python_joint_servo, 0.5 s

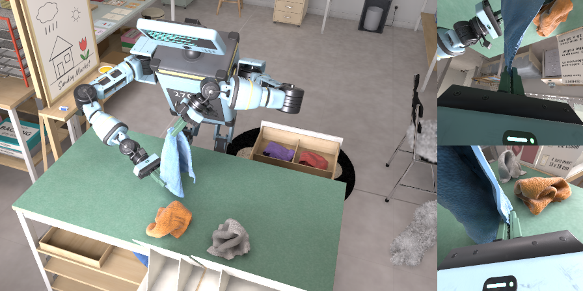R joints 108 33 -106 98 28 -3 51, 563 29 869, 37 86 -37, 92 -40 -1, 3. L joints 139 42 -87 109 94 -61 -158, 541 73 1119, 44 -51 -74, 77 64 1, 3. Torso joints 386. Base. Camera 1647 536 2019, -75 -20 -63, -28 96 4
right.servo_j([1.886, 0.569, -1.847, 1.718, 0.489, -0.051, 0.887])
right.gripper.move(0.003)
left.servo_j([2.418, 0.727, -1.519, 1.910, 1.638, -1.060, -2.751])
left.gripper.move(0.003)
torso.move(0.386)
base.move(0.000, 0.000, 0.000)

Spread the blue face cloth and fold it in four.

right.servo_j([2.366, 0.542, -2.329, 1.798, 0.619, 0.138, 1.013])
right.gripper.move(0.000)
left.servo_j([2.421, 0.759, -1.505, 1.988, 1.634, -1.066, -2.716])
left.gripper.move(0.000)
